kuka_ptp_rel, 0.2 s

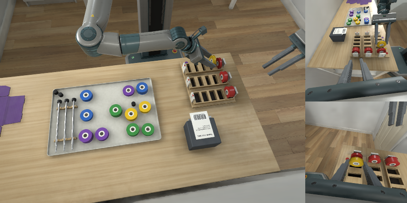R joints 75 24 -88 112 -105 43 1, 525 144 70, 4 74 -67, 100 -6 0, 55. L joints 93 57 -92 79 -51 71 -68, 682 314 166, 9 -66 -74, -99 -12 0, 28. Torso joints 654. Base. Camera 1021 -265 786, -42 10 -90, 20 98 2

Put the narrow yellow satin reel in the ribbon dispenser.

R: PTP_REL {A1 -0.26, A2 -0.04, A3 -0.11, A4 -0.25, A5 -0.10, A6 -0.17, A7 -0.27}
R: GRIP(44.8)
